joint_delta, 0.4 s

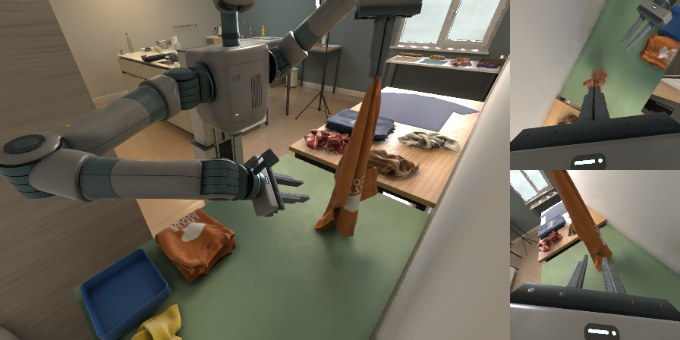R joints 81 73 -89 120 127 -39 -21, 522 -203 298, 17 83 -53, 77 -45 -46, 34. L joints 137 23 -108 95 129 -79 13, 557 40 554, 13 -16 -98, -80 -61 0, 3. Torso joints 739. Base. Camera 778 -614 699, -59 57 -57, 71 70 -4

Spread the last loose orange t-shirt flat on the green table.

R498508484536427572530500 L532472450488505518661497 B500500500
